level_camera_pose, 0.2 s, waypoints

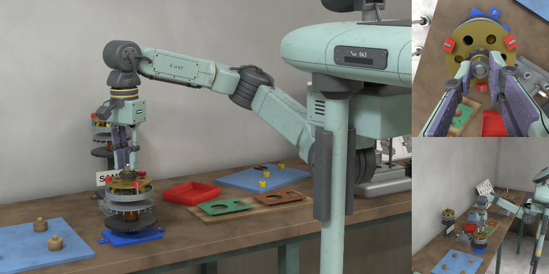R -191 392 1543, 0 100 0, -81 1 59, 21. Base. Camera 1377, -1 21 98, 100 3 0
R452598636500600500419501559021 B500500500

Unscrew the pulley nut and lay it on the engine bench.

R452598636501600500400501508010 B499500500
